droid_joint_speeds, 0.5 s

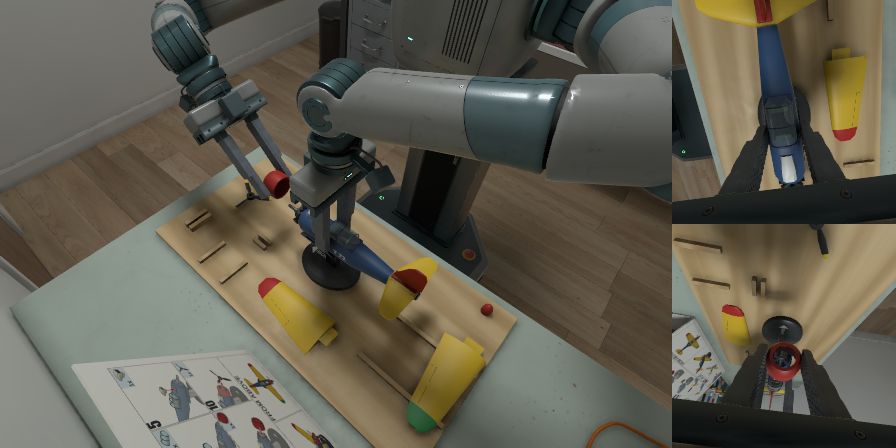R joints 64 42 -61 114 -83 66 152, 546 -45 932, -2 71 -70, -100 -3 0, 44. L joints 104 28 -107 111 -82 76 -9, 545 95 909, 0 0 -100, 100 1 0, 42. Torso joints 644. Base. Camera 833 349 1427, -47 -40 -79, -67 74 2

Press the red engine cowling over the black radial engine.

[0.00, 0.00, 0.00, 0.00, -0.01, -0.01, 0.02, 0.73, 0.00, 0.00, 0.00, 0.00, 0.00, 0.00, 0.00, 0.79, 0.000, 0.000, 0.000, 0.000]
